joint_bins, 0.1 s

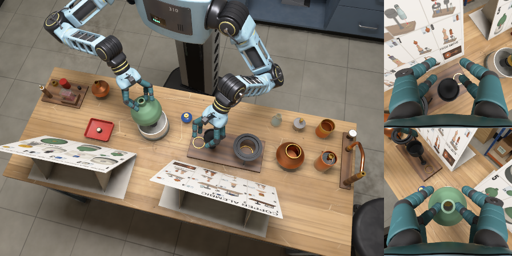R joints 72 35 -68 122 -110 72 -68, 427 38 226, 29 55 -78, 88 -47 0, 50, tips 19 -33 131, 19 33 131, -19 20 131, -19 -20 131. L joints 4 41 15 135 53 -98 97, 455 299 202, 58 -18 -79, -30 -96 0, 42, tips 19 29 131, 19 -29 131, -19 -30 131, -19 30 131. Torso joints 635. Base. Camera 800 476 1214, -33 -21 -92, -43 90 -5

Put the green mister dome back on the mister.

126 126 125 126 123 127 131 113 128 128 128 128 128 128 128 128 128 128 128 128 128 128 128 128 128 128 128 97 128 128 128 128 128 128 128 128 128 128 128 128 128 128 128 128
